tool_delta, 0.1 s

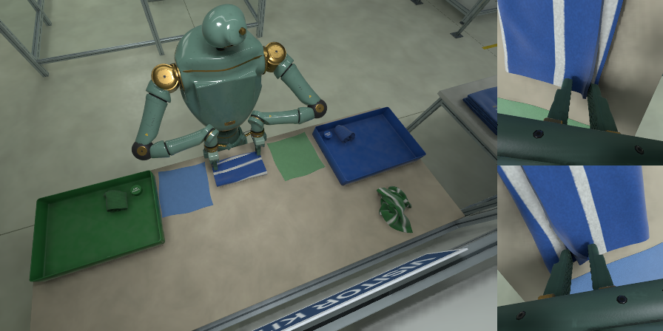R -133 1059 538, 6 95 -30, 22 -30 -93, 22. L 93 1058 631, 8 95 -29, -22 30 93, 22. Base. Camera 1094, 4 89 46, 100 -4 0

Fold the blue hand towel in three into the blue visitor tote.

R500486494510500500500 L501512495490500500500
